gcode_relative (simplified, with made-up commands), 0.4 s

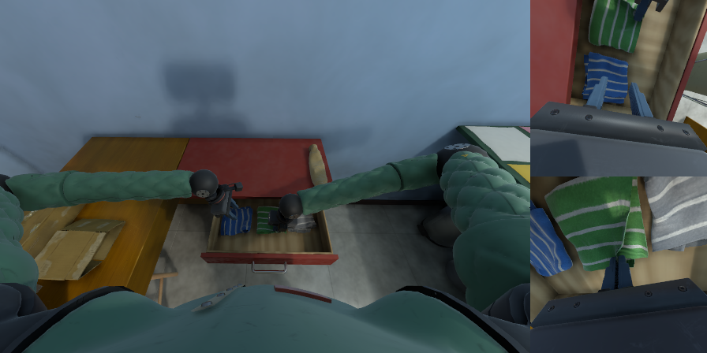R 437 -49 677, 0 20 -98, -6 -98 -20, 3. L 462 124 785, 0 -34 -94, -100 1 0, 39. Base. Head 0 52. Camera 137 1 1434, 62 0 -79, 0 -100 0

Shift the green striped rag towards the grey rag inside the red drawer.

T1 G91 G1 X-0.1 Y-2.1 Z-2.4 A5.7 B-0.4 C0.0 S3.8
T2 G91 G1 X0.1 Y0.3 Z-0.1 A0.0 B0.0 C0.0 S39.3
